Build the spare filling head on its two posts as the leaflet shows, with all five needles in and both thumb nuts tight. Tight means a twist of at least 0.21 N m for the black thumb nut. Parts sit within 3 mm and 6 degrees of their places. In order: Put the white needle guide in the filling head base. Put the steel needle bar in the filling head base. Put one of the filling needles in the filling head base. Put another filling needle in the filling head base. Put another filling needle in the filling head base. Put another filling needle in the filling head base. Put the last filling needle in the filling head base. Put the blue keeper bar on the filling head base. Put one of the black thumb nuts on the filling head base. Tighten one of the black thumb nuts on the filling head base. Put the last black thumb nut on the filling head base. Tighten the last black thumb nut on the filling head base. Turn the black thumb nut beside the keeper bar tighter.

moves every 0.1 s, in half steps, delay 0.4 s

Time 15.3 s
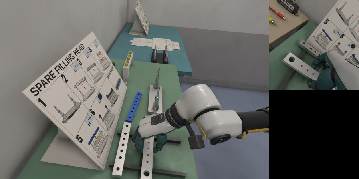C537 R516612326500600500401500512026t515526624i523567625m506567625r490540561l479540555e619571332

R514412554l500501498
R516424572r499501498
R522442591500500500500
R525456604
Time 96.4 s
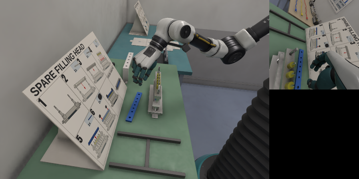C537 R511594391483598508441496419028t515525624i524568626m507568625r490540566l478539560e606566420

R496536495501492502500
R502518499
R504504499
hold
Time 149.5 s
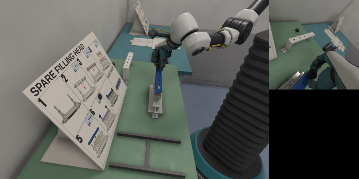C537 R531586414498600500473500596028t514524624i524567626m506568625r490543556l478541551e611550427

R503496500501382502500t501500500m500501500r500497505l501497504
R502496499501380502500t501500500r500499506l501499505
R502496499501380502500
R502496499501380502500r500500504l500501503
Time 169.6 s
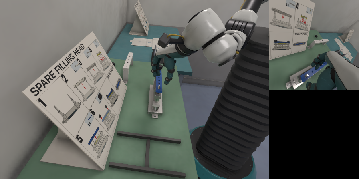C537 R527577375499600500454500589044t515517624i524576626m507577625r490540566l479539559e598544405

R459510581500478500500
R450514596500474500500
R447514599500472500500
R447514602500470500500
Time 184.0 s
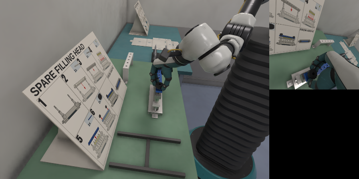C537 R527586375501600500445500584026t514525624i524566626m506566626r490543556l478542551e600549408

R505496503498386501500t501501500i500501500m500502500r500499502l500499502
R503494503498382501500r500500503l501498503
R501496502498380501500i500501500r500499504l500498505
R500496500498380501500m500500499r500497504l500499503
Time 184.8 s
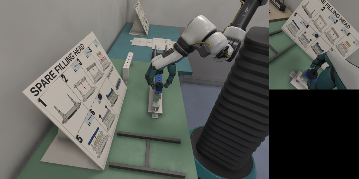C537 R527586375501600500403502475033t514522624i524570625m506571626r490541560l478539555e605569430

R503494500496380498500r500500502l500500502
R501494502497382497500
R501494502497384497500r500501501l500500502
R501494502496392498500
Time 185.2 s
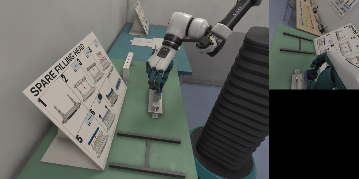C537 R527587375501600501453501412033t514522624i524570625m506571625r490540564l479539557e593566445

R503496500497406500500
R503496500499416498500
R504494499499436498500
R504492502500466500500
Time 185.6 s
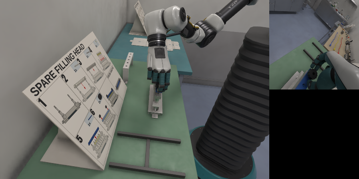C537 R527587375501600500529500404033t514522624i524570625m506571625r490540566l478539559e580554441

R505494503500488500500
hold
hold
hold
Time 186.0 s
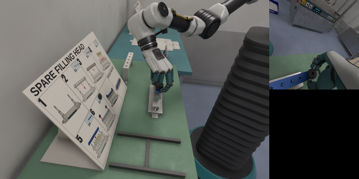C537 R527586375502600500567499426033t514522624i524570625m506571625r490540566l478539560e576542430

hold
R504496499501502502500t501505500i500495500m500496500
hold
R504496502500504500500i500495500m500496500
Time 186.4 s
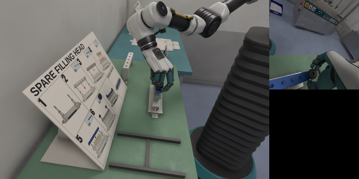C537 R527586375502600500568499427033t514522624i524570625m506571625r490540566l478539560e576541429

Rt500499500i500495500m500496500
R503496500500504500500i500499500m500496500
Rm500496500
R503496500500504500500t500502500i499497499m501500500
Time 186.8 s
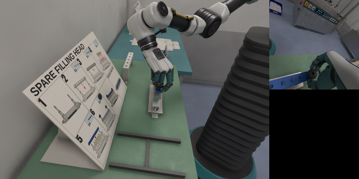C537 R527586375501600500567499426026t515525624i524566626m506567625r490540566l478539560e576542430

R504496502498508501500t501508499i499494499m500498499r500500499l500500499
R503496503501534502500t501512497i499493498m500496498r500500497l501500497
R503496503501564502500t501510498
R504496502500586500500t502511498i499492498m500494498r500500497l501501497
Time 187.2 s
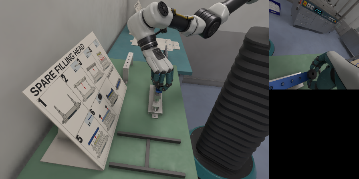C537 R527586375502600500565499424026t515524624i524565626m506564625r490540566l478539560e576542430

R504496502500598500500t503512498i499491498r500500497l501500498
R503498500502608499500t503514497m499493498l500500498
R504498499502614499500i498491497r500500497l500500498
R504498499501618502500i498490497l500500498
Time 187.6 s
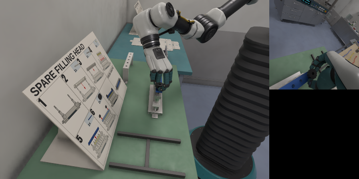C537 R527586375501600500533500406023t514526624i524564626m506564625r490540563l479540557e580553440

R504498499501618502500t504514496r500501497l500501498
R504498499503620500500
R504498499503620500500
R506498498503620500500r500501498l500501498
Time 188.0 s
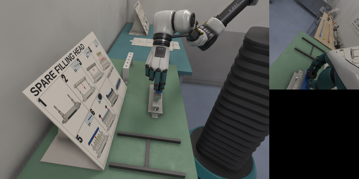C537 R527586375502600500459501409022t513526624i524564626m505563625r490540559l479540554e591565446

R506498498503620500500
R506498498504620499500
R505498496504620499500t505515497r499502499
R505496496504618499500
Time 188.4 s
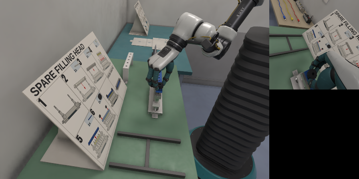C537 R527586376502600499405501468022t513526624i525563626m505563625r490541557l478541552e604569433

R505496496504614499500
R505496496504606499500
R505496496504572499500
R503496497502532499500
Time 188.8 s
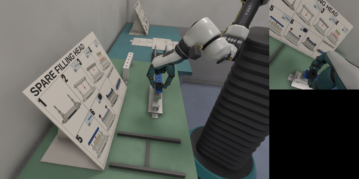C537 R527586376501600498412502547022t513526624i525563626m505563625r490543556l478542551e605561417

R503496497502508499500t506515496
hold
hold
hold
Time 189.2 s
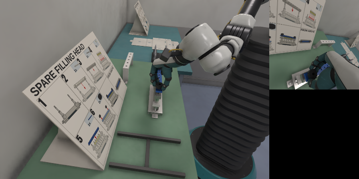C537 R527586376501600500446501584022t513526624i525563626m505564625r490543556l478542551e600549408

R503496497499498498500t504509498i498495498m500496498
R503496497499496498500t501502500i500499500m500499500
Rt500498500i500502500m500502500
R505496496500490500500t500496500i501504500m500504500
R505498496500456500500t501495500i500507500m500506500r500499501l500499501
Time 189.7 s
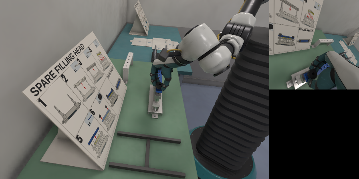C537 R527586376501600500447500585022t513526624i525563626m505564625r490543556l478542551e599548408

R503498497500420500500t501497500m501506500r500499502
R504496502500396500500t501500500i499503500r500498506l501498505
R505494503498386501500t501502500m501501500r500499504l501499504
R504496502498382501500m500499500r500499507
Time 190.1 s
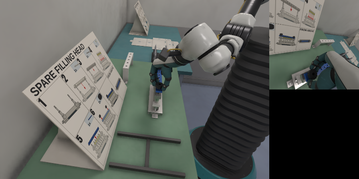C537 R527586375501600499442501582029t513523624i525567626m505567625r490543556l478542551e601551409

R503496500498382501500r500499505l500500502
R502496499498380501500r500499503
R503496500497380500500r500500502l500500502
R503496500497380500500
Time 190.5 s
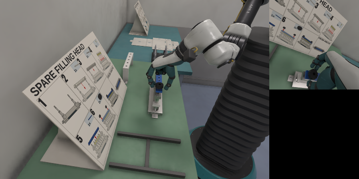C537 R527586375502600500403502523034t514522625i524571626m506571625r490541561l478540555e607566423

R503494500497380500500l501500502
R503496500497380500500
R502494499497380497500
R502494499497382497500l500500501
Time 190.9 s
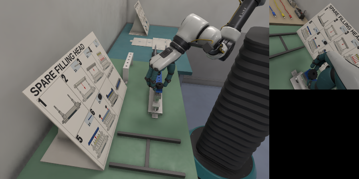C537 R527586375501600500417501445033t515523625i524571626m506571625r490540565l478540557e600569439

R500494500496384498500
R501494502496396498500
R503494500499408498500
R504494499499418498500
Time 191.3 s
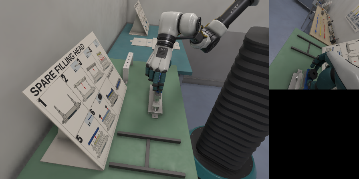C537 R527587375501600501485501401033t515523625i524571626m506571625r490540566l479539559e585561446

R506494501499436498500
hold
R505494503500490500500
hold
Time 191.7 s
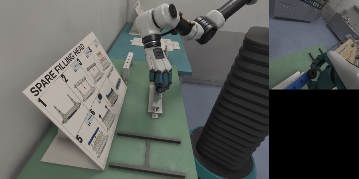C537 R527587375501600500551500414033t515523625i524571626m506570625r490540566l478539559e577546433

hold
R503496500
hold
Rt500506500i500494500m500495500
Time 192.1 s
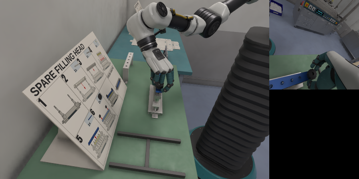C537 R527586375502600500568499427033t515523625i524571626m506570625r490540566l478539559e576541429

R503496500500502500500
R504496502t500505500i500494500m500495500
R504496502500504500500t500500499i500496500m500495500
Ri500499500m500495500
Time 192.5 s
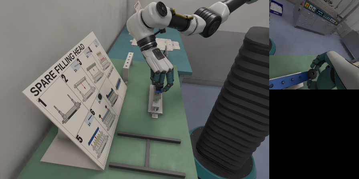C537 R527586375502600500568499427033t515523625i524571626m506570625r490540566l478539559e576541429

R504496502501504502500t501505499i499497499m500499499
Rt501512498i499495498m500498498r500500498l500500499
R504496502500504500500t502516497i499493498m500496498r500500497l501500497
R503496500500520500500i499492498m500495498
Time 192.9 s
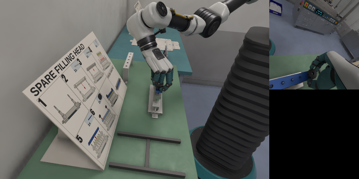C537 R527586375502600500567498426025t514525625i524565626m506564626r490540566l478539559e576542430

R503496500500548500500m500494498r500500497l501501497
R506496501501572502500r500500497
R506496501501588502500t503514497i498491498l500500498
R506496501500600500500t503515496m500493497r500500497l500500498
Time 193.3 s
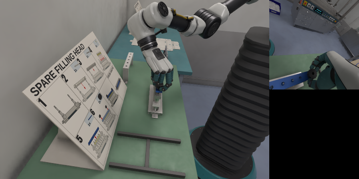C537 R527586375502600500565499424023t514527624i524565626m506565625r490540564l479540557e576544431

R504496499500610500500l500500498
R504496499500616500500r500501497l500501498
R504496499501620502500
R504496499503620500500
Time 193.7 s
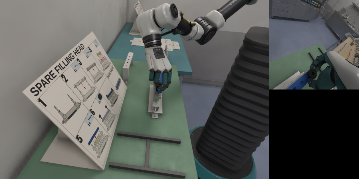C537 R527586375501600501519500402022t513527624i524565626m506564625r490540561l479540555e583558445

R504498499503620500500t504515496r500501498l500501498
R503498497503618500500
R505496496503620500500
R505496496503620500500t505516496m499494498r499501499
